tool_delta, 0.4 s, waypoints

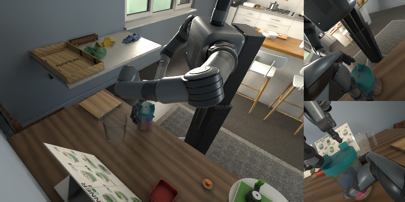R 26 688 644, 44 42 -79, -87 1 -49, 80, tips 16 -3 124, 28 93 125, 6 94 125, -17 92 121. L 29 572 642, 0 100 0, -72 0 -69, 96, tips 16 12 122, 29 -104 124, 6 -107 124, -13 -40 67. Base. Camera 747, 6 65 75, 100 -10 0

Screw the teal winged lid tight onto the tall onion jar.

R500500501500500500485t502542500i498475499m500487499r500493500 L501501510500500501500t500500500i501498500m500500501r500500499 B500500500
